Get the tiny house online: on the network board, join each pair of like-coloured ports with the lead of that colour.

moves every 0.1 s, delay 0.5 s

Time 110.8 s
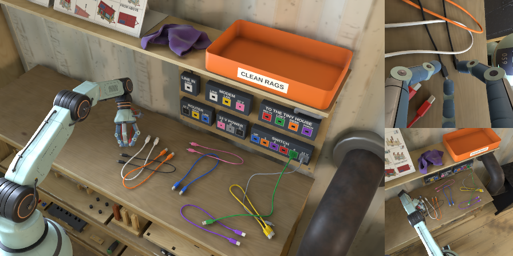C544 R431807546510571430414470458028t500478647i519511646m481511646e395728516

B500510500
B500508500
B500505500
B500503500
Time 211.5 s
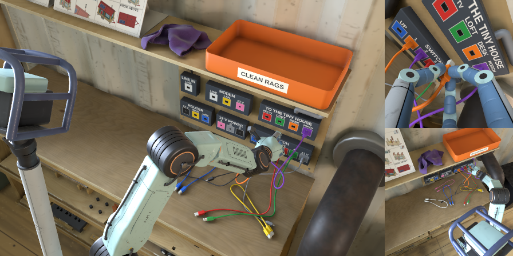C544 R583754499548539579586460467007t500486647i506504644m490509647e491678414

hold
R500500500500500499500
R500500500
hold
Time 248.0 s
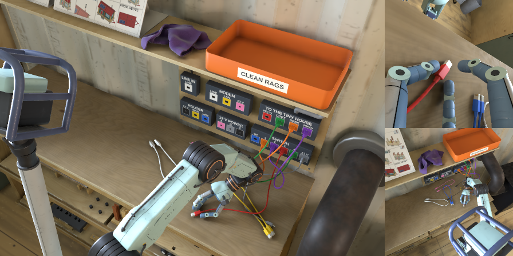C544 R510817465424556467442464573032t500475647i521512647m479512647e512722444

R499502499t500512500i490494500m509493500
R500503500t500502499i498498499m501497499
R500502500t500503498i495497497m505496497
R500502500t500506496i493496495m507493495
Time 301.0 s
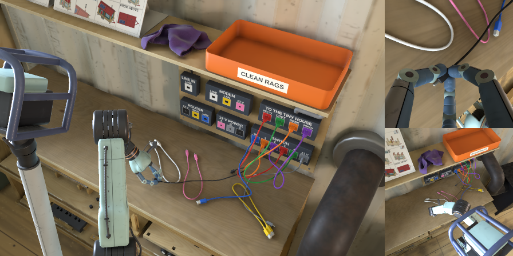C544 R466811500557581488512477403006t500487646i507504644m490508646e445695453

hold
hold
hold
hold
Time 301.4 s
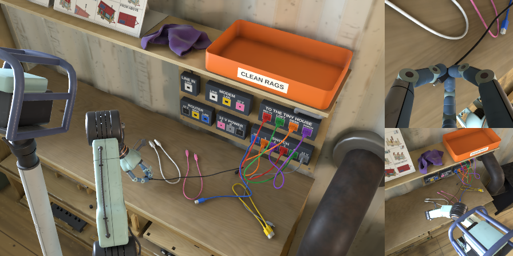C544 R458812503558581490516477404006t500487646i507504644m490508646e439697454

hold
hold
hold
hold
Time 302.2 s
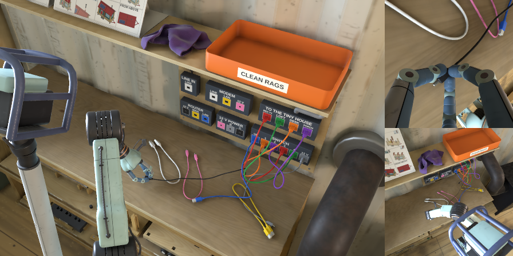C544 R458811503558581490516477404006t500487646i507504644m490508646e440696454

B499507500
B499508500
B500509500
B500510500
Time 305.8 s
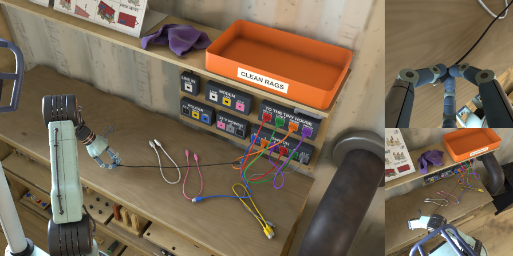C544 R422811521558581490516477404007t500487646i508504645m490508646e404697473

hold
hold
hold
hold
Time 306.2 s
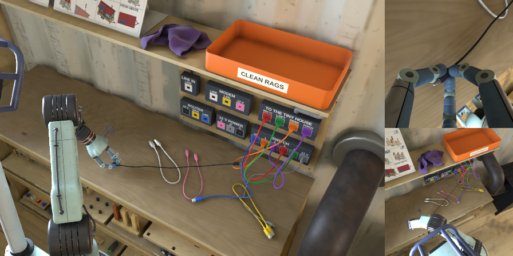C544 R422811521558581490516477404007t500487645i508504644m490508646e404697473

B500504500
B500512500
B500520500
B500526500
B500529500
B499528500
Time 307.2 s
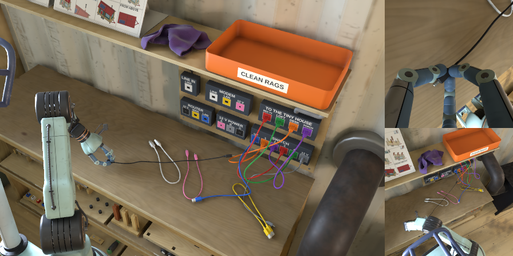C544 R414811526558581490516477404007t500487645i508504644m490508646e397696476

Ri501500501m504492497
Rt499507497i499499500m505491496
Rt500505498i499500500m504493497
hold
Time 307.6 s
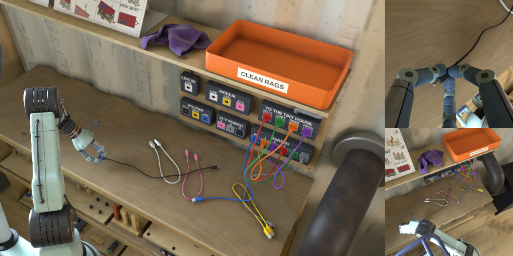C544 R405812531558581490516477404006t500487646i506504643m490508646e388697482

Rt499506497i501500500
Ri499499499m506493496
Rt500505498i500500499m504493497
hold
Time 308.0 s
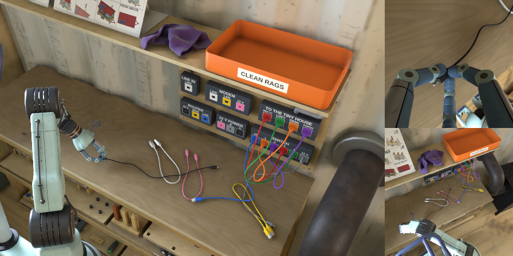C544 R406811530558581490516477404006t500487646i506503643m489508646e388697482

Ri501501501
Rt499506497i499500500m505492496
R500503501m505493496
R499509502i499500500m504493497
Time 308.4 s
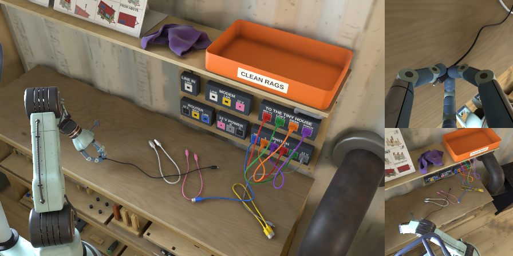C544 R406811530558581490516477404006t500487646i506503643m489508646e388696482

R499513503t500505498
R499515504i501500501
R499512503i500499500
R499506502
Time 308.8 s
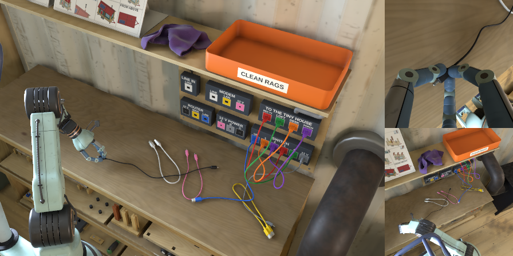C544 R406812530558581490516477404007t500487646i506504643m489508646e388696482

hold
R500500500
hold
hold
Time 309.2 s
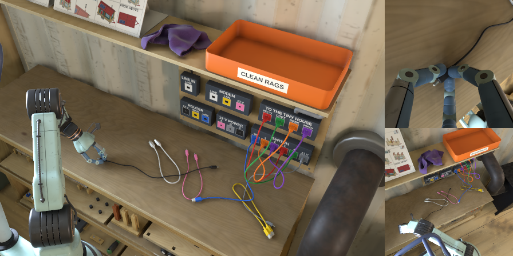C544 R406817532558581490516477404007t500487646i506504644m489508646e387700485

hold
hold
hold
hold
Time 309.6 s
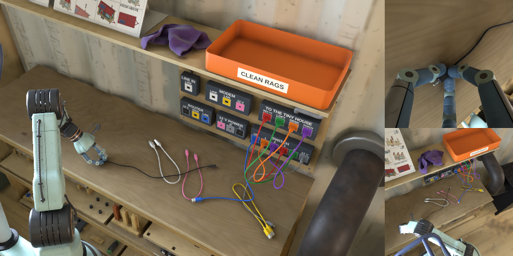C544 R406818532558581490516477404007t500487646i506503644m489508646e387701485

hold
hold
Rt500503499m502497499
Rt500501500m501500500
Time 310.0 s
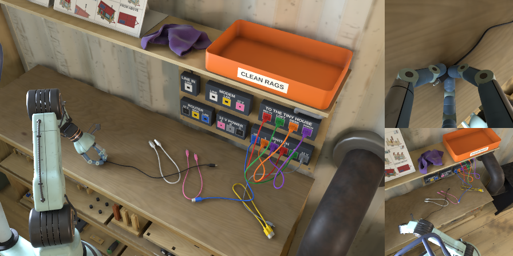C544 R406818532558581490516477404007t500487646i506503644m489508646e387701485

Rt500498500i502501500m498501500
Rt500496500i504503501m496502500
Rt500489500i511507502m491504500
R500498500t500488500i511507502m491503500
R502490500t500488500i510506501m492502500
R506481500t500494500i506503501
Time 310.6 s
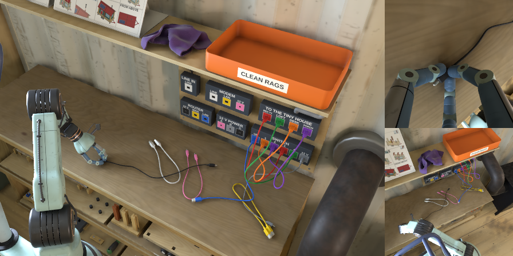C544 R406818532558581490516477404007t500486646i506503644m489509647e387701485

R518475498500500499500t500501500m499500500
R531474497499499498500i502501501
R546477497499498496500t500503501
R556481496499496495500
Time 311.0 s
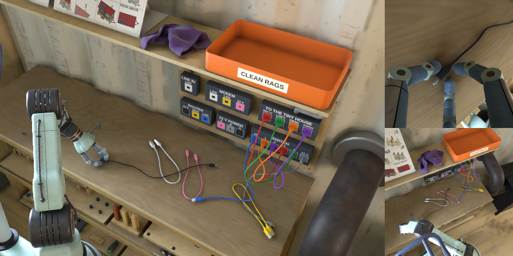C544 R406817532558581490516477404027t500476646i516509645m481512646e387701485

R561486495499495494500t500501500
R563490494499495492500
R564493494499495492500
R564496494499495492500
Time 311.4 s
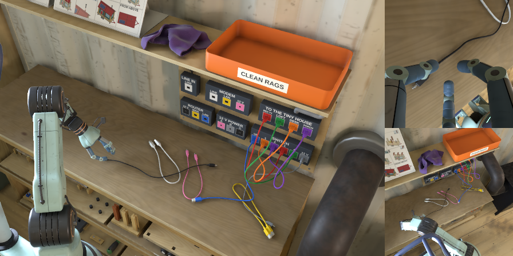C544 R416806531560580491517476404033t500474646i520512646m479512646e391694481

R564498494499494491500
R564499495500494491500
R565501495500494492500
R565503495499494492500
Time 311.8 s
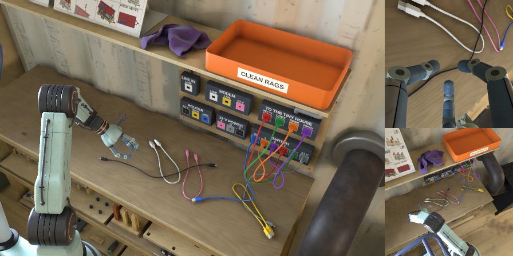C544 R443801529568573494521473406032t500476646i521512646m479512646e402690476

R563505495499495493500
R560507495500496494500
R553510496500496495500
R545512498500497496500
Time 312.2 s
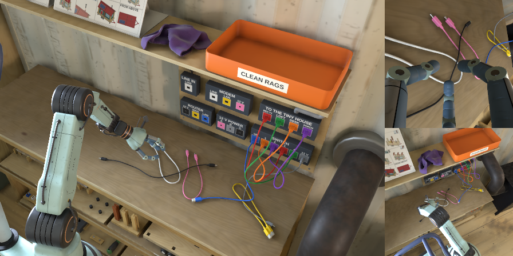C544 R472799527576565499525469408032t500476646i521512646m479512646e414690475

R535514499
R525515499
R513509500500499499500
R504503500
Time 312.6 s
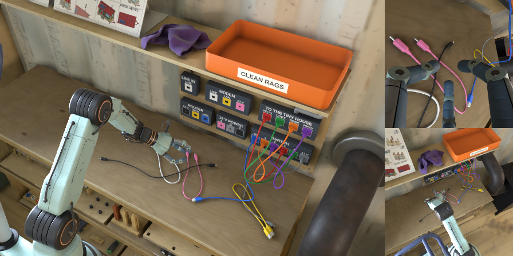C544 R499801524582557503527465410032t500476646i521512646m479512646e426695475

hold
hold
R504504503500504500500i499500500
R509507506500509500500i500501500
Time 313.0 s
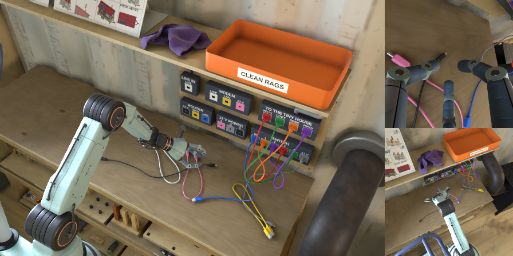C544 R513807524583555504528464411032t500476646i521512646m479512646e435702477

R511509507500511500500i500500501
R510509506500510500500i501500500
R511509503i500499500
R513509500501502500500
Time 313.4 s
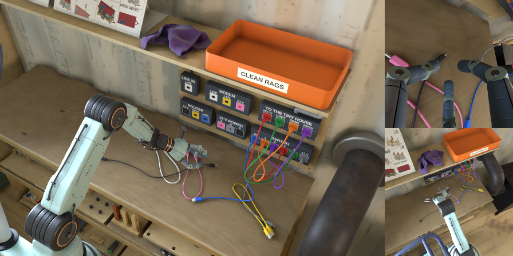C544 R513807524584555504528464411032t500476646i521512646m479512646e436702477

R511510499
R507510499
R504510499
R503508500
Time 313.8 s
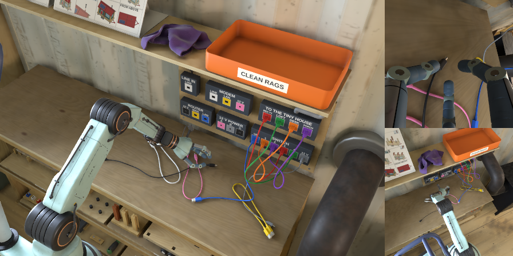C544 R518811526583555492515464408032t500476646i521512647m479512646e438710482

R502505500
hold
hold
R500502500t500505500i494497500m503497501
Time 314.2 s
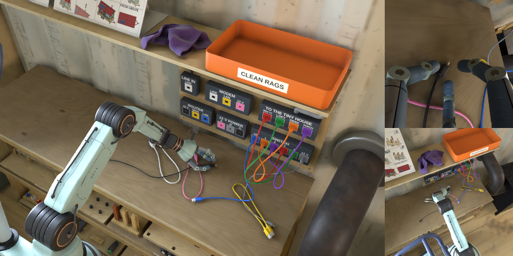C544 R522815526583555491514465407032t500476646i521512647m479512646e441715483

Rt500511500i489494500m508494501
R501503499t500511500i489494500m508493501
R501503500t500502500i497499499m501497500
R500503500t500505498i493496496m506495497
Rt500507496i490494494m509493494
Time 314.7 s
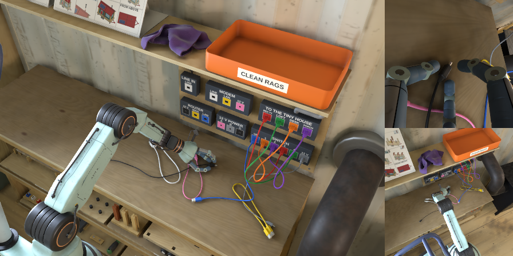C544 R522817526583555491514465407031t500476646i521511647m481512646e442717483

R500502500t500509496i488493494m510492494
hold
R500499500i495497497m508491494
R500496500
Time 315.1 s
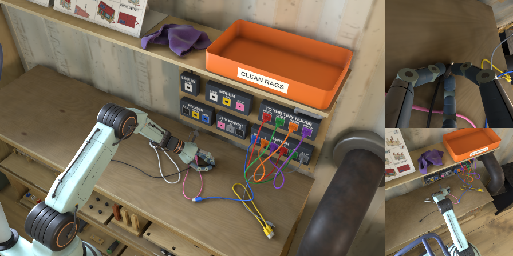C544 R523818526583555491514465407012t500485646i511507646m489509647e442717483

Rt500506497i498499498m506492495
Rt500505498i500501500m504493497
hold
hold
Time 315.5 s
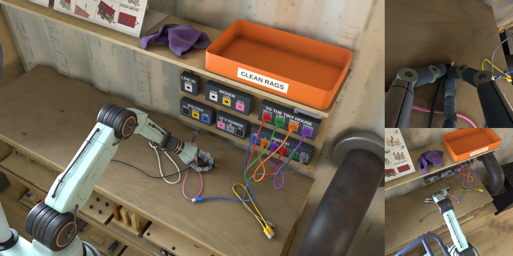C544 R523818526583555492514465407004t500487645i504502643m491508645e442717483

Rt500504498i502501501m503493497
R500501500t500502499m501496499
R500503500t500501500i501500500m500499500
R500504500t500499500i501500500m499501500
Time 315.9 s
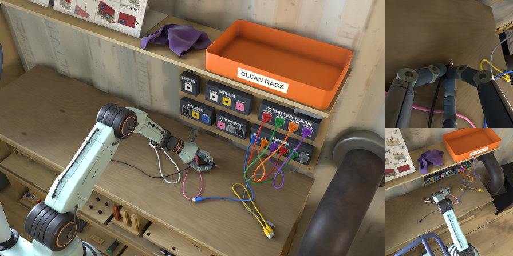C544 R522817526583555492514465407004t500487646i504502642m490508646e442717483

R500501500t500497500i502501500m497502500
R500499500t500491500i509505501m493503500
R500497500t500488500i512507502m489504500
R500497500t500489501i511507503m489504501
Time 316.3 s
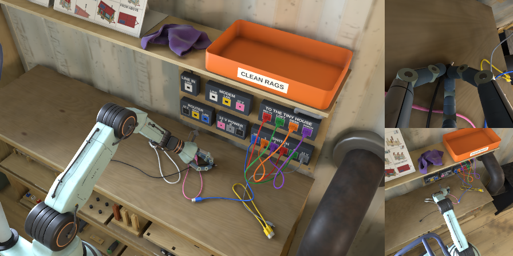C544 R523817526583555492514465407006t500486646i505503643m490508646e442717483

R500498500t500493501i508505503m490503501
Rt500500501i505503502m492501501
Rt500502500i501500500m499498500
Rt500506498i495497498m506495498
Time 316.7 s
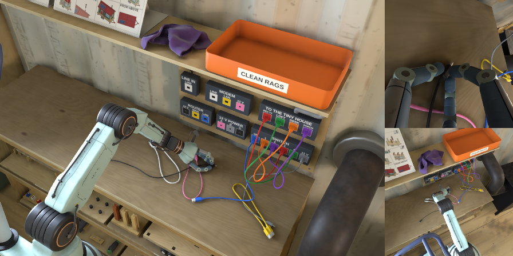C544 R523818526583555492514465407015t500481646i510505643m486510646e442717483

Rt500507497i490495496m509493497
R500502500t500508497i489494495m511493496
R501503499t500506498i491495496m509495497
R501503499t500497502i505502503m496502503
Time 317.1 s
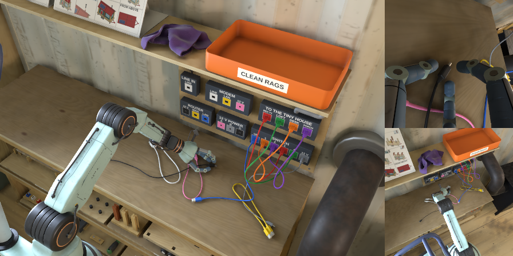C544 R523817526583555492514465407033t500474647i519511646m479514646e442716483

R500503500t500496503i504502505
Rt500494503m492504504
R500503500i499500502
Ri496498501
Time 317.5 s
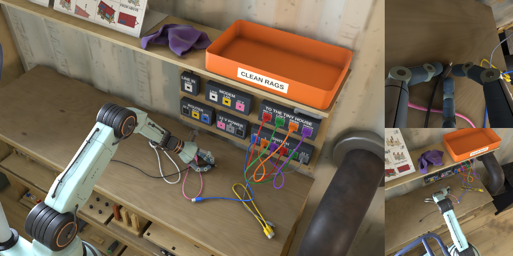C544 R522817525583555492514465407013t500482644i510506642m488507643e442717483

R500503500t500498501i499500499m497500501
R500500500t500502500i495497497m502497499
R500498500t500506498i491495494m507494496
Rt500508497i489494494m509493495
Rt500505498i494496496m506496497
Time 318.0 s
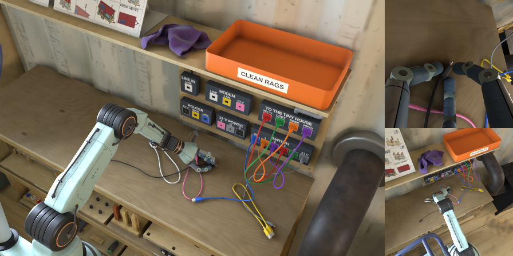C544 R523818525583555492514465407017t500481645i513507647m487509645e442717483

Rt500501500i501500501m501498500
Rt500502500i502501502m501497500
R501497500t500502500m500497500
R503489499t500502500i501501501
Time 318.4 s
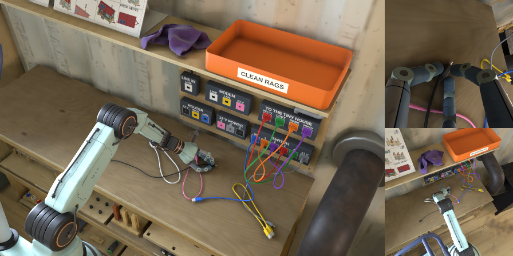C544 R523817525583555492514465407010t500483645i508505644m489507644e442717483

R505481497499498499500
R507475495497493498500t500503499
R508474495495488496500m502498500
R508477494494483495500
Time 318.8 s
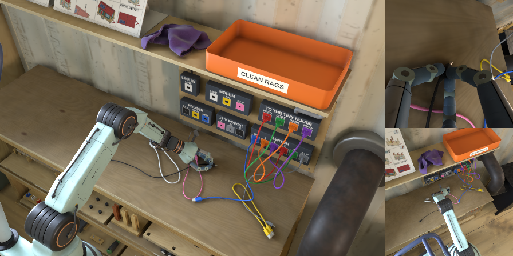C544 R523817525583555492514465407006t500484645i504502643m491507644e442717483

R507482494493480495500
R507484494492478495500i499499500m503497498
R508485494492478496500
R508485493492478496500
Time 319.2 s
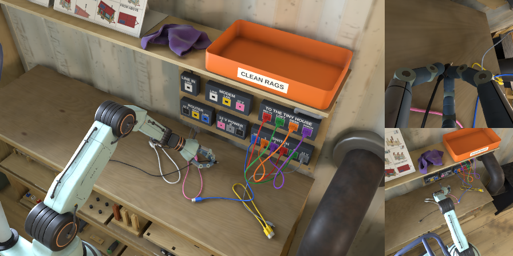C544 R525810524584553495518463409007t500484646i505503643m490506645e442711480

R509485494492478496500
R510485495491478496500t500503499
R511486496491478496500
R512486497490478495500
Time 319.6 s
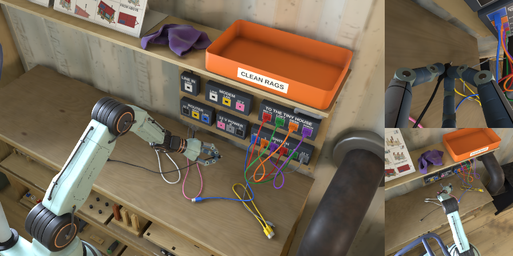C544 R528801522587547514539451422007t500484646i505503643m490507646e443702472

R514485499490479494500t500504498i498499499m504496498
R516486503490480494500t500503499i499500500m502497499
R518487508491482493500t500504499m503496499
R519490514493486494500m503496498
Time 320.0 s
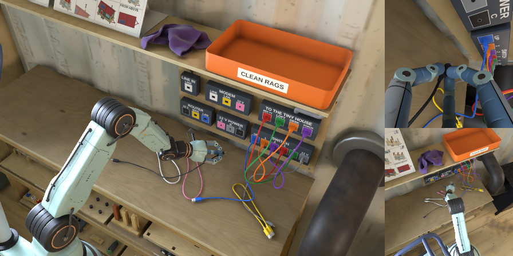C544 R532794520582545536558439445006t500484646i504502644m490507645e445695463

R518494518495491496500t500503499
R514497518
R508498514
R503499507
